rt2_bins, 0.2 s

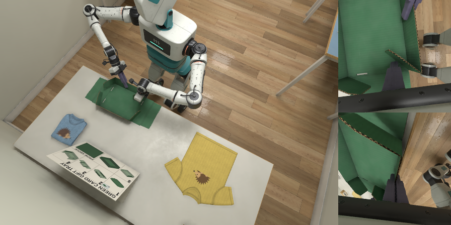R 389 -101 33, 22 56 -80, -91 -18 -38, 2. L 415 50 34, 5 -23 -97, -98 -21 0, 0. Base. Camera 748 524 1196, -30 -20 -93, -60 80 3

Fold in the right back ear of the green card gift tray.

0 128 128 128 128 128 128 255 127 120 128 128 128 128 255 128 128 128
